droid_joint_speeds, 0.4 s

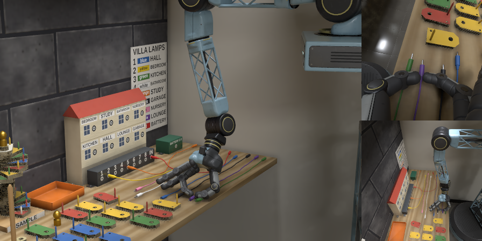R joints 22 84 -2 112 -74 -45 58, 509 -11 9, 25 60 -76, 96 -26 12, 3, tips 0 -14 158, 30 124 158, 0 12 161, -30 126 156. Torso joints 826. Base. Camera 234 1792 709, 17 -96 -23, -98 -17 0

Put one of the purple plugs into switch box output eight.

[0.02, -0.06, -0.01, 0.05, 0.00, -0.01, 0.01, 1.00, 0.000, 0.000, 0.000, 0.000, 0.000, 0.000, 0.000, 0.000, 0.000, 0.000, 0.000, 0.000, 0.000, 0.000, 0.000, 0.000]
